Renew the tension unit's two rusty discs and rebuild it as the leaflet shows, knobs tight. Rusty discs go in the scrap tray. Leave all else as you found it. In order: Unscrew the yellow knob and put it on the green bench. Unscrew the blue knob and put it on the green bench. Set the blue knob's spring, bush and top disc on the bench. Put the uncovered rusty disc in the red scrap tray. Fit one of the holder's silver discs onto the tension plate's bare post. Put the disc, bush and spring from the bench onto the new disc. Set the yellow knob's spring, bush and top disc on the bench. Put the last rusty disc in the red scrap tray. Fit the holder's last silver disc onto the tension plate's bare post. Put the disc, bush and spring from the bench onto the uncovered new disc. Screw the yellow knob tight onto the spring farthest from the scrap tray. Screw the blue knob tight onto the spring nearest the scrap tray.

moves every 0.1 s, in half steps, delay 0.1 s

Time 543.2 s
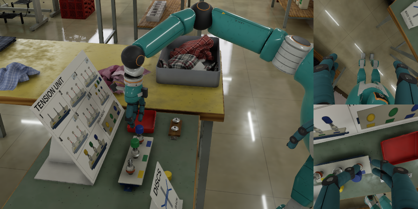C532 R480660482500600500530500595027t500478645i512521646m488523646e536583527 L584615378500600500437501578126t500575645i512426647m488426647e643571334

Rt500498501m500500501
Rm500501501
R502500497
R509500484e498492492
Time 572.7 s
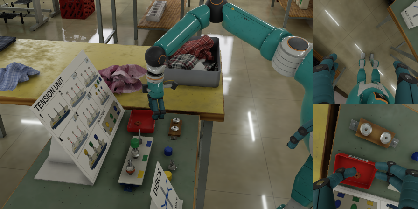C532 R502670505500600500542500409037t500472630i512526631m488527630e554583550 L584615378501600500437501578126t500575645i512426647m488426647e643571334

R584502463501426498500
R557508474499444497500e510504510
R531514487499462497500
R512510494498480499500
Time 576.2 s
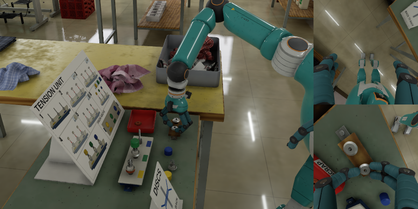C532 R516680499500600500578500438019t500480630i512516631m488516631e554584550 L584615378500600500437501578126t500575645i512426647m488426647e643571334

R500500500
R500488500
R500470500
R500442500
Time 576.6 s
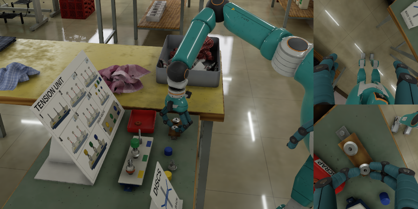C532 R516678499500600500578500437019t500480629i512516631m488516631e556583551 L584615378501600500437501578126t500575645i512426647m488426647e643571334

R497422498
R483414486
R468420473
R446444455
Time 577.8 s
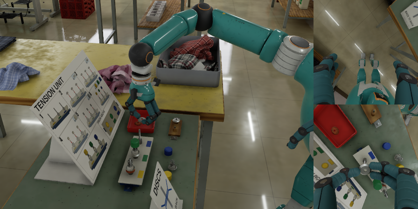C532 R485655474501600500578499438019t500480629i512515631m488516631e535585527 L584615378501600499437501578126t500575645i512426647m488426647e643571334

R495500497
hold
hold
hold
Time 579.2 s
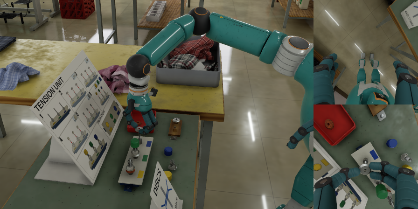C532 R485664474500600500578500438018t500480630i512515631m488516631e534588526 L584615378500600500437501578126t500575645i512426647m488426647e643571334

hold
hold
hold
R500508500
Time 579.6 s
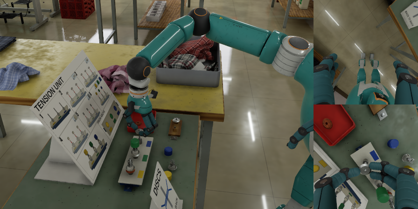C532 R485665474500600500578500438018t500480630i512515631m488516631e534588526 L584615378500600500437501578126t500575645i512426647m488426647e643571334

R500518500
R500530500
R500536500
R500532500
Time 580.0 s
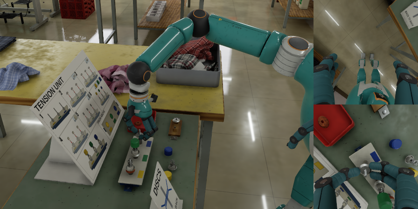C532 R485671474500600500578500438018t500480630i512515631m488516631e533590525 L584615378500600500437501578126t500575645i512426647m488426647e643571334

R500522500
R500510500
hold
R500500500
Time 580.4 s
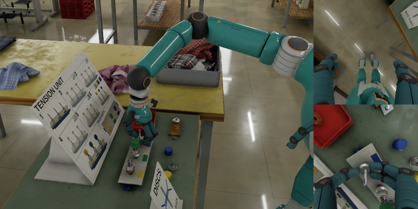C532 R485674474500600500578500438018t500480630i512515631m488516631e533591524 L584615378500600500437501578126t500575645i512426647m488426647e643571334

hold
Rt500504499i500497498m500496498
R500500500500502500500t500501499i500499499m500498499
Rt500499500i500501500m500501500
R500500500500504500500t500498500i500502500m500502500
Rt500496500i500504500m500504500
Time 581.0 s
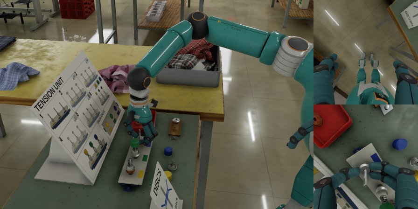C532 R485674474500600500577500436020t500479630i512516631m488516631e533591524 L584615378500600500437501578126t500575645i512426647m488426647e643571334

R500500500500502500500t500495500i500505500m500505500
R500496500500502500500t500494500i500509500m500508500
R500484500t500497500
R500468500500502500500
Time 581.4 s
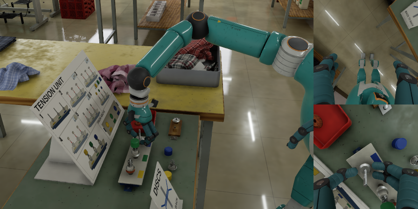C532 R485672474500600500576500435033t500473630i512524631m488524631e533590525 L584615378501600500437501578126t500575645i512426647m488426647e643571334

R500440500
R503420495
R527430475
R552454456e504480498
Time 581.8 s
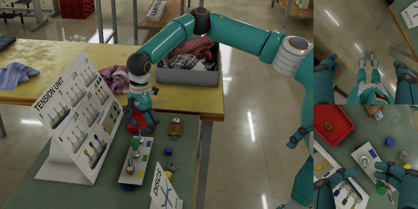C532 R487658471500600500576500435035t500473630i512526631m488525631e535587527 L584615378500600499437501578126t500575645i512426647m488426647e643571334

R567478442500498500500
R578496432500496500500
R577518434
R571538440501498498500
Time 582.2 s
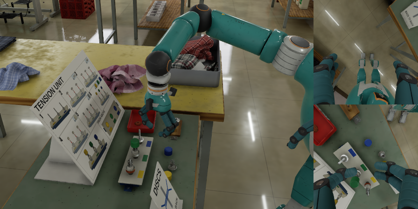C532 R503657458499600500577501436035t500473630i512526631m488525631e534585524 L584615378501600500437501578126t500575645i512426647m488426647e643571334

R553562454499496497500
R532576471e485518473
R515564489e491510482
R505540496e495506489
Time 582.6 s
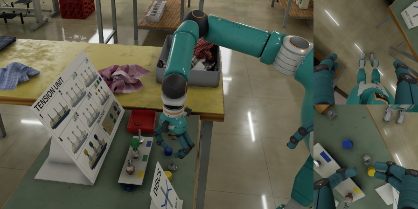C532 R511671451500600500578500437035t500473630i512526631m488525631e531588518 L584615378501600499437501578126t500575645i512426647m488426647e643571334

R501520498e497510498
Re501502503
hold
hold
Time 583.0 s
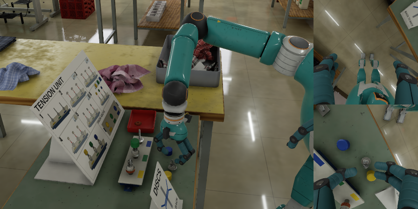C532 R511673451500600500578500437035t500473630i512526631m488525631e530589517 L584616378501600500437501578126t500575645i512426647m488426647e643572334

hold
hold
hold
R500510500
R500522500
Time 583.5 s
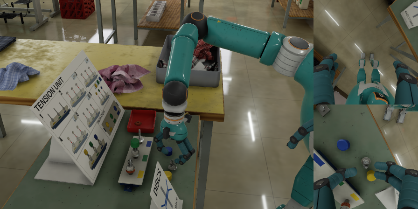C532 R511674450500600500578500437035t500473630i512526631m488525631e530589517 L584615378500600500437501578126t500575645i512426647m488426647e643571334

R502536501
R500544500
R500538500
R500526500
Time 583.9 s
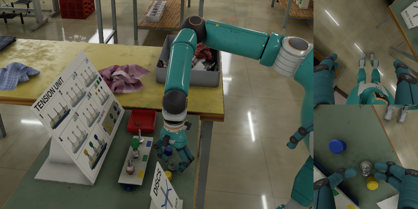C532 R511682450500600500578500437035t500473630i512526631m488525631e529592515 L584615378501600500437501578126t500575645i512426647m488426647e643571334

R500514500
hold
hold
R500498500500498500500
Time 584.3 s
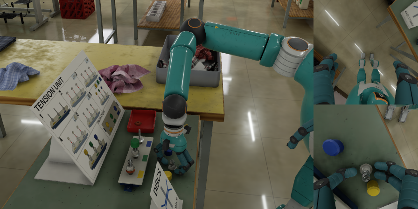C532 R511684450500600500578500437035t500473630i512526631m488525631e529593515 L584615378500600500437501578126t500575645i512426647m488426647e643571334

hold
hold
Rt500507500i500495500m500495500
Ri500489500
Rt500506500i500495500m500494500
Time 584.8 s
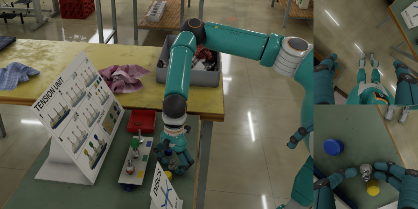C532 R511684451500600500578500438030t500476630i512524631m488523631e529593515 L584615378500600500437501578126t500575645i512426647m488426647e643571334

Ri500495500m500494500
Ri500496500m500494500
Rt500501500
Rt500503500
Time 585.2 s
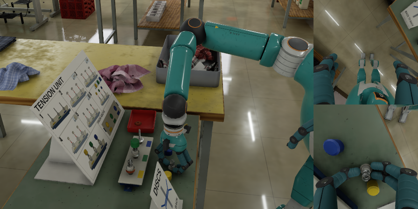C532 R511684451500600500578500438019t500480630i512516631m488517631e529593515 L584615378500600500437501578126t500575645i512426647m488426647e643571334

Rt500500499i500499499m500499499
Rt500502498i500498498m500497498
Rt500504496i500496497m500496497
Rm500496498
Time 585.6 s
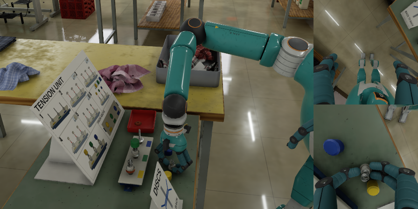C532 R511684451500600500578500438018t500480630i512515630m488516631e529593515 L584615378500600500437501578126t500575645i512426647m488426647e643571334

Rt500506497i500496498m500495498
Ri500496499
hold
hold
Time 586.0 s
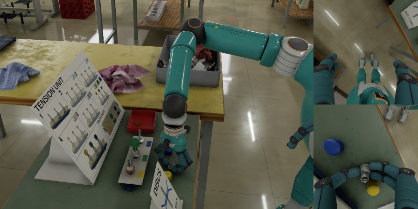C532 R511684451500600500578500438018t500480629i512515630m488515631e529593515 L584615378500600500437501578126t500575645i512426647m488426647e643571334

R501492498
R501482498
R500466500
R499450502
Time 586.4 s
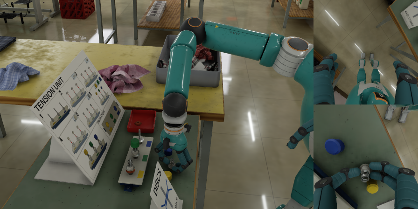C532 R511681450500600500578500438018t500480629i512515631m488515631e529592516 L584615378501600500437501578126t500575645i512426647m488426647e643571334

R499436502
R496428502
R489426509
R480430515e514472519
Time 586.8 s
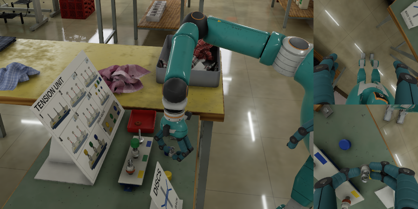C532 R511667451500600500578500438018t500480629i512515631m488515631e532587520 L584615378500600500437501578126t500575645i512426647m488426647e643571334

R467442526
R455454537
R447474546
R443488548
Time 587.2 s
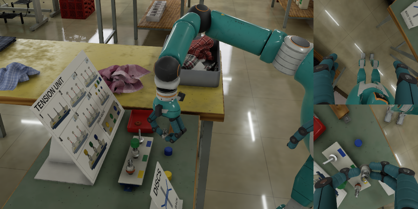C532 R503655458500600500578500438018t500480629i512515631m488515631e534584524 L584615378501600500437501578126t500575645i512426647m488426647e643571334

R442496550502502501500
R442498550
R448500544
R455500537
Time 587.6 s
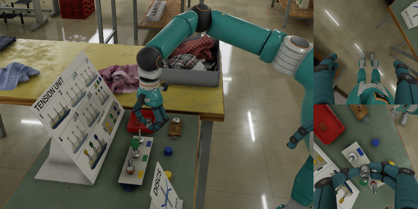C532 R490654469500600500578500437018t500480629i512515631m488515631e535585526 L584615378500600500437501578126t500575645i512426647m488426647e643571334

R470500526
R483500515
R491500506
hold
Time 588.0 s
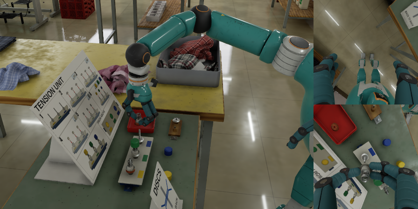C532 R484654474500600500578500437018t500480629i512515631m488515631e535586526 L584615378500600500437501578126t500575645i512426647m488426647e643571334

R500500500
hold
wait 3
R500508500
R502516501
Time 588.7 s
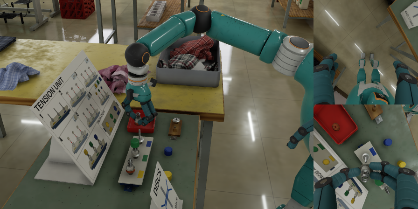C532 R484654474500600500578500437018t500480629i512515631m488515631e535586526 L584615378500600500437501578126t500575645i512426647m488426647e643571334

R502528501
R502536501
R502530501
R500520500
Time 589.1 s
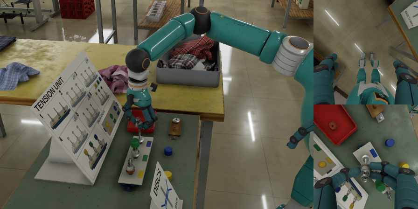C532 R484660474500600500578500437018t500480629i512515631m488515631e535588526 L584615378500600500437501578126t500575645i512426647m488426647e643571334

R500514500
R500510500
R500506500
hold
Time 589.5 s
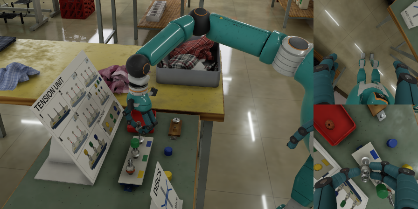C532 R484663474500600500578500437018t500480629i512515631m488515631e534588526 L584615378500600500437501578126t500575645i512426647m488426647e643571334

hold
hold
R500508500
R500516500e499498497
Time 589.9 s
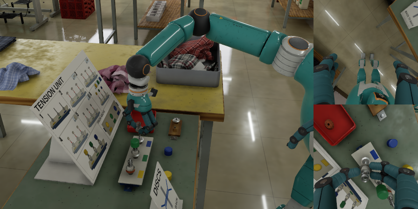C532 R484664474500600500578500437018t500480629i512515631m488515631e534588526 L584615378500600500437501578126t500575645i512426647m488426647e643571334

R500528500e497498493
R500536500
R500532500
R500522500
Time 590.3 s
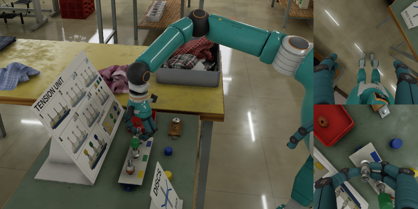C532 R484671474500600500578500437018t500480629i512515631m488515631e533589524 L584615378501600500437501578126t500575645i512426647m488426647e643571334

R500510500
hold
R500500500
hold
Rt500504498m500496498
Rt500501500i500499500m500499500
R500500500500502500500t500499500i500501500m500501500
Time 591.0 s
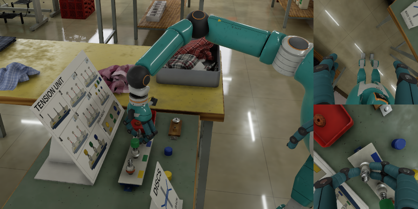C532 R484672474500600500578500437018t500480629i512515631m488515631e533590524 L584615378500600500437501578126t500575645i512426647m488426647e643571334

Rt500498500i500503500m500502500
R500500500500504500500t500496500i500504500m500504500
Rt500495500i500505500m500505500
R500496500500502500500t500494500i500508500m500508500
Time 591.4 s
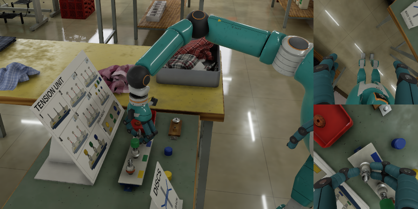C532 R484672474500600500576500435023t500478630i512518631m488518631e533590524 L584615378500600500437501578126t500575645i512426647m488426647e643571334

R500484500t500496500
R500466500t500498500
R499438497
R499418487
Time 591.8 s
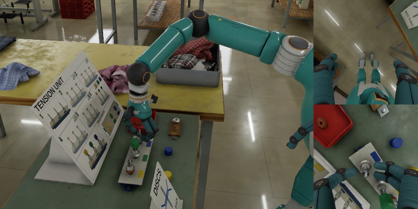C532 R484667474500600500576500435035t500473629i512525631m488525631e534588525 L584615378501600500437501578126t500575645i512426647m488426647e643571334

R494436452500498500500
R487468416
R484490397
R485498392500498500500e473504406
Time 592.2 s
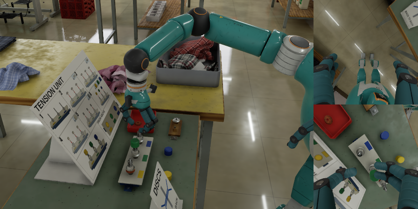C532 R482655461500600500577500436035t500473629i512525631m488525631e530587514 L584615378501600499437501578126t500575645i512426647m488426647e643571334

R487502396
R485502405499498502500
R491510436500498500500
R496518468
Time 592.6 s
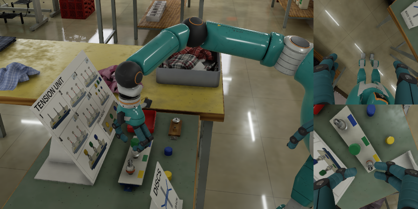C532 R479655439500600500578500437035t500473629i512525631m488525631e526590495 L584615378500600499437501578126t500575645i512426647m488426647e643571334

R498514489
R499504497499498502500
hold
hold
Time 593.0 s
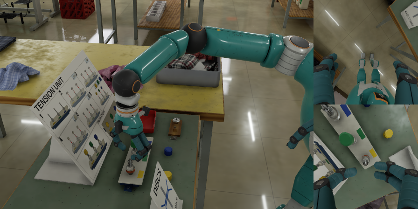C532 R479658437500600500578500438035t500473629i512525631m488525631e526591493 L584615378500600499437501578126t500575645i512426647m488426647e643571334

hold
R498512499
R500528500
R500548500
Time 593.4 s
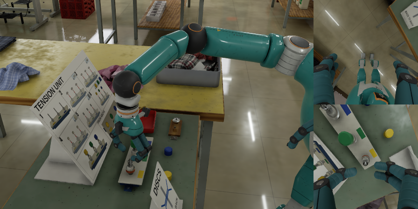C532 R479660436500600500578500438035t500473629i512525631m488525631e525592493 L584615378500600500437501578126t500575645i512426647m488426647e643571334

R499562502
R499554502
R500534500e499508494
R501516498
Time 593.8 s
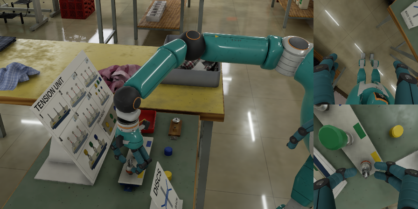C532 R478671437500600500578500438035t500473629i512525631m488525631e525597492 L584615378500600500437501578126t500575645i512426647m488426647e643571334

hold
hold
hold
Rt500506500i500496500m500495500
Ri500490500
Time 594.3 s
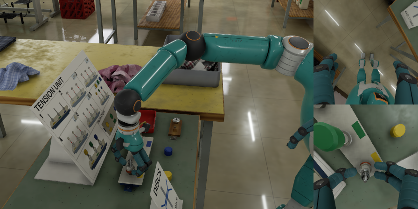C532 R479672437500600500578500438033t500474629i512525631m488524631e525596492 L584615378501600500437501578126t500575645i512426647m488426647e643571334

Ri500495500m500495500
Rt500503500i500495500m500495500
Ri500496500m500495500
Rt500502500m500495500
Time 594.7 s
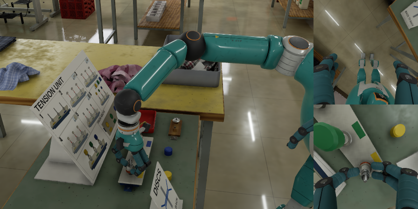C532 R479672437500600500578500438021t500479630i512517631m488518631e525596492 L584615378501600500437501578126t500575645i512426647m488426647e643571334

Rt500503500
Rt500500499i500499499m500499499
Rt500502498i500497498m500498498
Rt500503498i500496498m500497498
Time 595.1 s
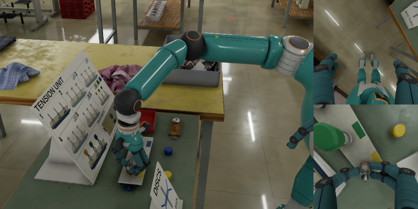C532 R479672437500600500578500438019t500480629i512516631m488515630e525596492 L584615378500600500437501578126t500575645i512426647m488426647e643571334

Rt500504498
Rt500505498i500495498m500496499
hold
Rt500506497
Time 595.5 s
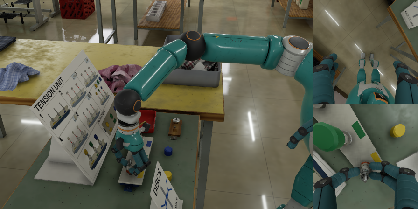C532 R479672437500600500578500438019t500480630i512515631m488515630e525596492 L584615378500600500437501578126t500575645i512426647m488426647e643571334

hold
hold
R500492500
R500480500
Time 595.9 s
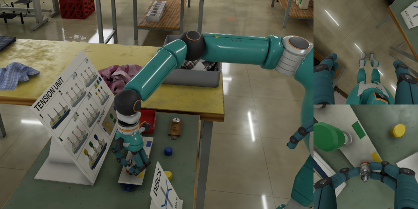C532 R479671437500600500578500438018t500480630i512516631m488515631e525596492 L584615378501600500437501578126t500575645i512426647m488426647e643571334

R500462500
R500448500
R500438500
R505436503
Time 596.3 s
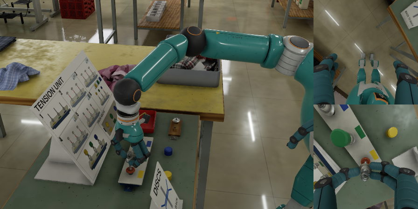C532 R479661437500600500578500438018t500480630i512516631m488515631e525592493 L584615378500600500437501578126t500575645i512426647m488426647e643571334

R530452513
R558476525e512468557
R570490532e513474565
R573498531
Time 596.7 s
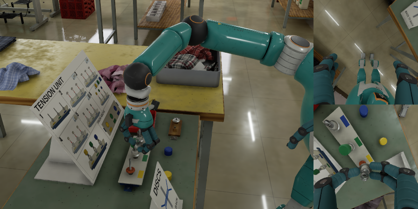C532 R489654441499600500578501438018t500480630i512516631m488515631e528586504 L584615378500600500437501578126t500575645i512426647m488426647e643571334

R575506532
R575512532
R567526529
R558544525
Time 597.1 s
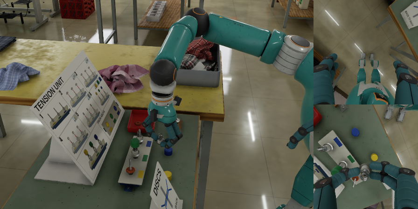C532 R505657448499600500578501438018t500480630i512516631m488515631e531585516 L584615378500600500437501578126t500575645i512426647m488426647e643571334

R539564517
R520574509e497512498
R509580504
R502572501
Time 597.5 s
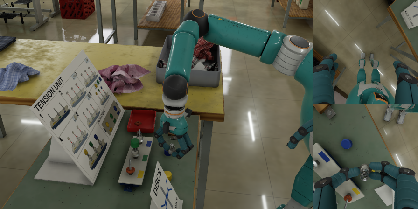C532 R511672450500600500578500438018t500480630i512516631m488515631e531588517 L584615378501600500437501578126t500575645i512426647m488426647e643571334

R499560502
R500544500
R500530500
R500518500
